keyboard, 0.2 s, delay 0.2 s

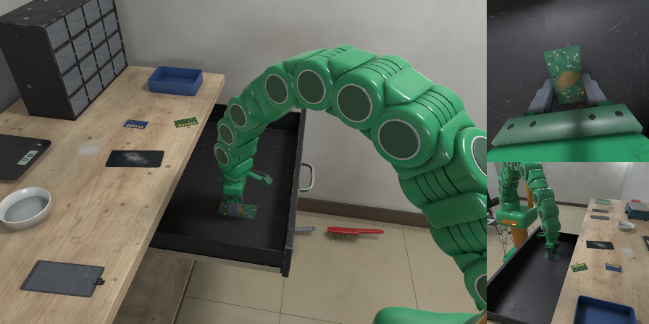R -16 792 743, 0 100 0, -18 0 -98, 54. Camera 804, 1 64 77, 100 -1 0

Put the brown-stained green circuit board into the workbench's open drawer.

> z24
